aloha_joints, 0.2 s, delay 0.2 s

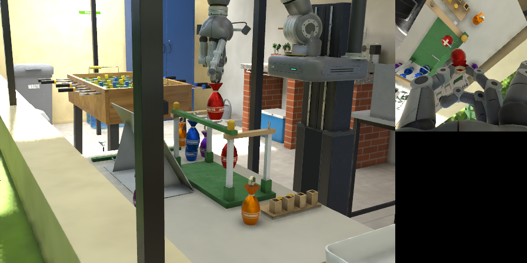R joints 13 22 37 112 -30 55 -26, 531 168 417, 6 6 -100, 73 68 8, 20, tips 0 -26 176, 30 126 156, 0 18 179, -30 -25 119. Torso joints 935. Base. Camera 1183 1333 551, -44 -87 -23, -89 45 1
[0.234, 0.381, 0.652, 1.960, -0.521, 0.953, -0.449, 0.13, 0.000, -0.026, 0.176, 0.030, 0.126, 0.156, 0.000, 0.018, 0.179, -0.030, -0.025, 0.119, 0.935, 0.000, 0.000, 0.000]

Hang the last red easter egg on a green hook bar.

[0.235, 0.377, 0.653, 1.963, -0.519, 0.950, -0.449, 0.04, 0.000, -0.015, 0.173, 0.030, 0.128, 0.153, 0.000, 0.003, 0.174, -0.030, -0.025, 0.119, 0.935, -0.022, 0.000, 0.000]
